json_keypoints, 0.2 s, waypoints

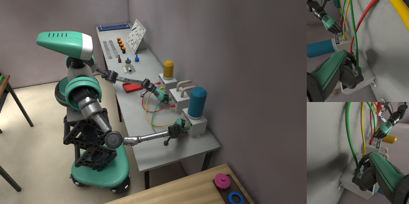R 605 -391 53, 83 -1 -56, -6 99 -9, 2, tips 21 35 104, 19 59 106, 7 45 63, -10 43 55, -22 42 51. L 607 -72 52, 83 5 -56, 0 100 8, 3, tips 20 -34 105, 19 -59 105, 6 -45 63, -10 -42 56, -22 -42 51. Base. Camera 118 -1139 1015, 25 72 -64, 95 -32 0
{"right": {"points": [505.9, -390.3, 121.1, 605.7, -402.0, 54.5, 604.4, -379.9, 52.4], "thumb": [20.6, 34.9, 103.6], "index": [19.5, 59.5, 105.6], "middle": [6.7, 44.7, 63.1], "ring": [-9.8, 43.2, 55.4], "little": [-22.1, 42.0, 50.7]}, "left": {"points": [507.8, -78.0, 118.7, 607.1, -61.0, 52.5, 607.2, -83.9, 50.8], "thumb": [20.2, -34.0, 104.6], "index": [18.6, -58.9, 105.0], "middle": [6.2, -45.0, 62.6], "ring": [-10.1, -42.3, 56.3], "little": [-21.9, -42.1, 51.0]}, "base": [0.0, 0.0, 0.000]}

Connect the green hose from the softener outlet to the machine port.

{"right": {"points": [502.8, -389.7, 119.3, 603.0, -400.7, 53.4, 601.9, -380.8, 51.6], "thumb": [18.5, 42.2, 102.0], "index": [19.5, 50.7, 103.3], "middle": [6.7, 44.8, 63.0], "ring": [-9.9, 42.9, 55.5], "little": [-21.6, 41.5, 51.6]}, "left": {"points": [505.8, -77.5, 117.1, 605.4, -61.0, 51.5, 605.7, -80.9, 50.0], "thumb": [18.3, -40.9, 102.3], "index": [19.2, -51.9, 104.0], "middle": [6.2, -44.8, 63.2], "ring": [-10.7, -42.8, 55.7], "little": [-21.5, -42.2, 50.9]}, "base": [1.4, -0.1, 0.002]}
